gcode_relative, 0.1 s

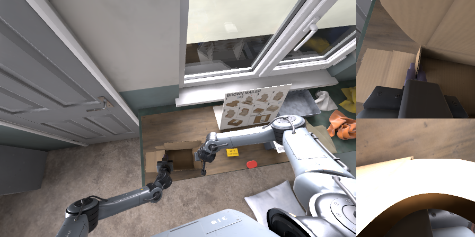R 248 -172 69, 1 1 -100, -21 -98 -1, 37. L 319 40 33, 61 -14 -78, -21 -98 0, 7. Base. Head -17 69. Camera 214 -15 964, 35 -10 -93, -29 -96 0

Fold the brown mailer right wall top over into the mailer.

T1 G91 G1 X0.5 Y-0.4 Z-2.9 A-0.2 B-0.2 C0.0 S36.0
T2 G91 G1 X0.0 Y0.0 Z0.0 A0.0 B0.0 C0.0 S0.4
